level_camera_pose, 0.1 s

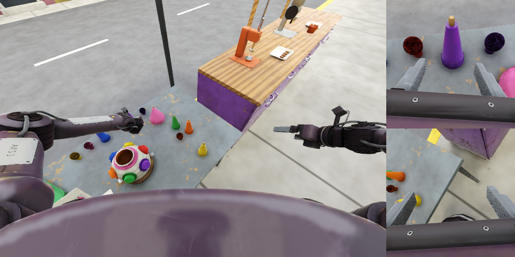R 399 470 274, -26 80 54, 92 37 -10, 110. L -401 675 490, -50 61 61, 82 10 57, 74. Base. Head 0 57. Camera 1559, 0 84 54, 100 0 0
R600618319474580554592537490110 L400669372450561561582510557074 B500500500 E500500

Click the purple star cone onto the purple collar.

L399674374449558564578501562074
